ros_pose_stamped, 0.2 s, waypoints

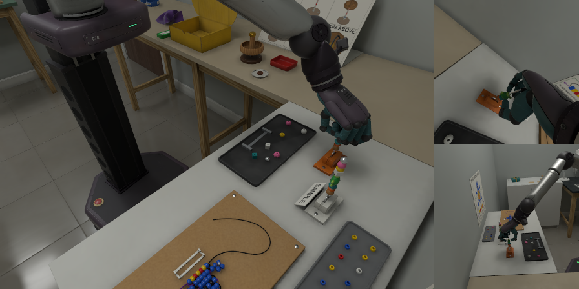R 776 143 81, 0 0 -100, 99 -11 0, 11, tips 17 29 106, 18 65 108, 6 43 74, -10 40 64, -22 40 57. Camera 842 -355 477, -48 55 -68, 78 63 -4
pose: {position: {x: 0.7757, y: 0.1432, z: 0.0810}, orientation: {x: -0.746, y: -0.666, z: -0.002, w: 0.002}}
gripper: {position: 0.0107}
thumb: {thumb_x: 0.0170, thumb_y: 0.0286, thumb_z: 0.1062}
index: {index_x: 0.0176, index_y: 0.0653, index_z: 0.1081}
middle: {middle_x: 0.0064, middle_y: 0.0434, middle_z: 0.0735}
ring: {ring_x: -0.0100, ring_y: 0.0399, ring_z: 0.0639}
little: {little_x: -0.0222, little_y: 0.0402, little_z: 0.0571}

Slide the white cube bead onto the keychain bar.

pose: {position: {x: 0.7657, y: 0.1255, z: 0.0835}, orientation: {x: -0.765, y: -0.644, z: -0.001, w: 0.002}}
gripper: {position: 0.0109}
thumb: {thumb_x: 0.0170, thumb_y: 0.0282, thumb_z: 0.1063}
index: {index_x: 0.0175, index_y: 0.0650, index_z: 0.1076}
middle: {middle_x: 0.0064, middle_y: 0.0433, middle_z: 0.0740}
ring: {ring_x: -0.0100, ring_y: 0.0399, ring_z: 0.0656}
little: {little_x: -0.0212, little_y: 0.0402, little_z: 0.0583}
